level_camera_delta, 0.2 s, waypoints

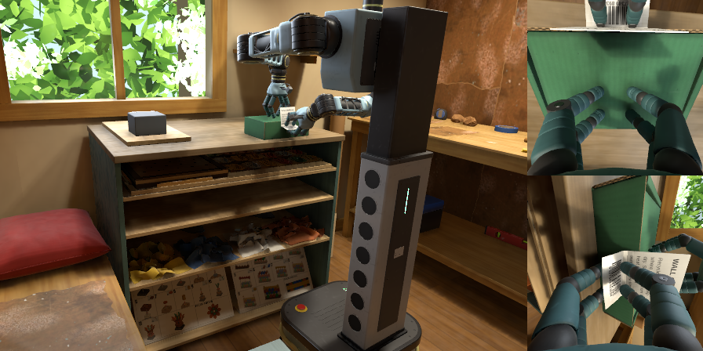R 125 280 1595, -48 50 72, -28 -87 42, 12, tips 19 -14 131, 19 14 131, -19 14 131, -19 -13 131. L 62 243 1690, -2 100 3, -83 0 -56, 29, tips 18 23 131, 19 -22 131, -19 -23 131, -19 23 131. Base. Camera 1180, 1 29 96, 100 -4 0

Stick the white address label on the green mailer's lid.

R500500500500500500499t500500500i500501500m500500500r500500500 L511505483500500500501t500500501i500499501m500500500r500500500 B500500500
